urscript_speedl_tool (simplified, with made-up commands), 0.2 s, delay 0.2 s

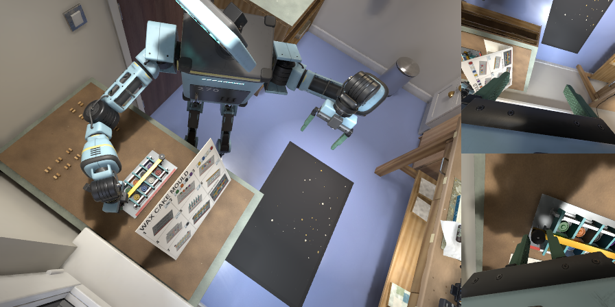R -260 1049 214, 1 100 0, 3 0 100, 34. L 433 695 392, -17 94 -29, 86 0 -52, 110. Base. Camera 1974, 16 90 40, 98 -18 0

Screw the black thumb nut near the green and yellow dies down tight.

right: speedl(in_tool([-0.004, 0.003, -0.001, -0.02, 0.04, -2.00]), a=5)
right: rq_move(176)
left: speedl(in_tool([0.000, 0.000, 0.000, 0.00, 0.00, 0.00]), a=5)
left: rq_move(0)
set_base([0.000, 0.000, 0.00])
